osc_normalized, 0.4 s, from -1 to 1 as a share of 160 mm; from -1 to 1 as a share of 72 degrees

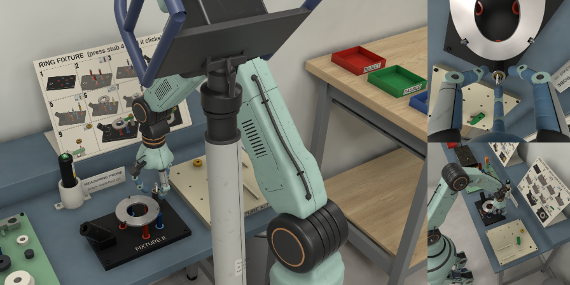R 455 88 60, 0 0 -100, 100 -2 0, 40, tips 0 -28 147, 24 14 146, -24 14 147. Base. Camera -555 562 978, 69 -45 -57, -53 -85 2

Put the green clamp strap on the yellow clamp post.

[0.077, -0.397, 0.243, 0.032, -0.152, -0.428, 0.43, 0.000, 0.000, 0.000, 0.000, 0.000, 0.000, 0.000, 0.000, 0.000, 0.000, 0.000, 0.000]
